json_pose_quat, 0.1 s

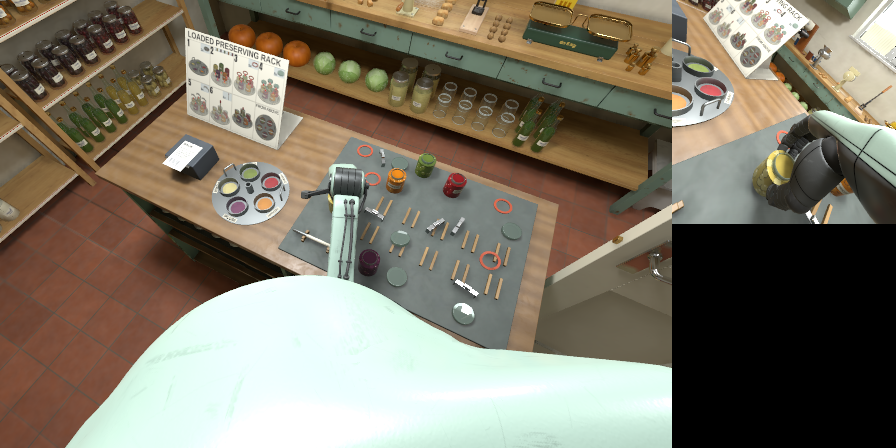R 614 -180 84, 1 0 -100, 96 -29 1, 51, tips 20 21 148, 31 91 150, 8 91 150, -14 50 69. Head -17 60. Camera 94 -20 869, 48 -14 -87, -29 -96 0
{"arm": {"position": [0.614, -0.180, 0.084], "rotation": [0.001, 0.803, 0.597, 0.003], "gripper": 0.051, "thumb": [0.020, 0.021, 0.148], "index": [0.031, 0.091, 0.150], "middle": [0.008, 0.091, 0.150], "ring": [-0.014, 0.050, 0.069]}, "head": [-0.289, 1.050]}

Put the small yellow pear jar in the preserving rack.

{"arm": {"position": [0.640, -0.136, 0.092], "rotation": [0.001, 0.784, 0.621, 0.003], "gripper": 0.036, "thumb": [0.021, 0.036, 0.146], "index": [0.030, 0.083, 0.149], "middle": [0.008, 0.083, 0.148], "ring": [-0.014, 0.051, 0.067]}}
